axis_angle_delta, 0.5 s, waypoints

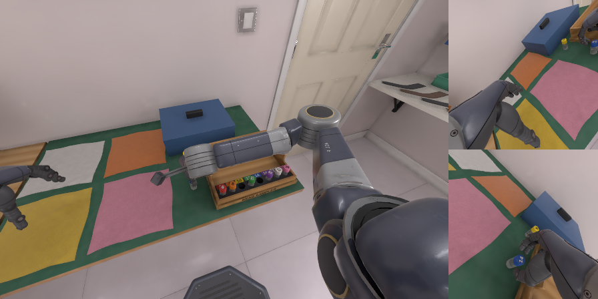R 457 -13 70, 0 0 -100, 99 17 0, 39, tips 15 20 124, 24 74 125, 7 73 126, -10 40 66, -22 39 59. L 420 340 194, 0 -1 -100, -96 29 0, 96, tips 15 12 123, 21 -106 124, 4 -106 125, -13 -107 122, -28 -104 102. Base. Camera 110 -24 560, 66 -21 -72, -31 -95 0

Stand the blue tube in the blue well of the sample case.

right position: 0.0 0.0 -2.0; rotation: 0.50 -0.81 -0.31 0.2; gripper: 3.9; thumb: 0.0 0.0 0.0; index: 0.0 0.0 0.0; middle: 0.0 0.1 0.0; ring: 0.0 0.0 -0.1; little: 0.0 0.0 0.0
left position: 0.0 0.0 -0.1
base: 0.0 0.0 0.0
